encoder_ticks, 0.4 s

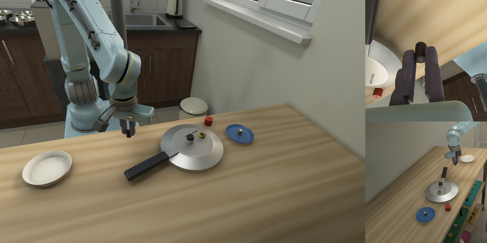R joints -3 9 18 113 -22 68 -146, 431 128 114, 0 0 -100, -51 -86 0, 12. Torso joints 358. Camera 880 90 509, -70 34 -63, 35 93 10
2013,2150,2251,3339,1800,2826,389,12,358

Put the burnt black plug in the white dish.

2105,2117,2181,3379,1818,2819,355,0,358
